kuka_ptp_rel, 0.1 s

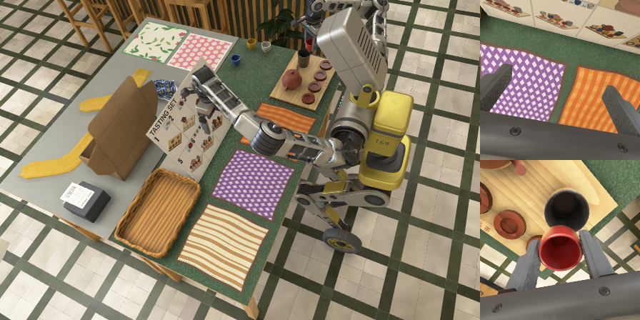R joints 128 79 -105 117 107 -107 -14, 336 -353 135, 1 0 -100, 80 -59 0, 46. L joints 131 29 -122 64 125 -98 27, 520 237 220, 0 0 -100, 0 -100 0, 110. Torso joints 236. Base. Camera 34 868 1186, 29 -44 -85, -91 -40 -10

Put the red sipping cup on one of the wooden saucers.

R: PTP_REL {A1 0.37, A2 2.87, A3 0.89, A4 2.69, A5 0.26, A6 -1.37, A7 0.33}
R: GRIP(42.8)
